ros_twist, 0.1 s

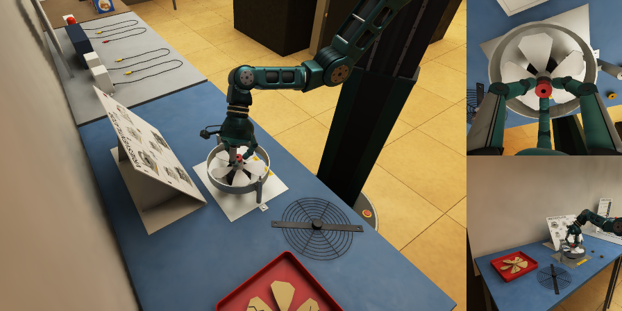R 465 -283 101, -1 -1 -100, -96 -28 1, 30, tips 0 -24 152, 20 12 152, -20 11 152. Base. Camera 958 26 717, -58 -38 -72, -52 86 -4

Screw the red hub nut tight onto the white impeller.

twist: {linear: {x: 0.000, y: 0.000, z: 0.000}, angular: {x: 0.01, y: 0.01, z: 2.12}}
gripper: {position: 0.032}
thumb: {thumb_x: 0.000, thumb_y: 0.025, thumb_z: -0.001}
index: {index_x: -0.021, index_y: -0.010, index_z: 0.000}
middle: {middle_x: 0.021, middle_y: -0.010, middle_z: -0.001}
cmd_vel: {linear: {x: 0.000, y: 0.000}, angular: {z: 0.00}}
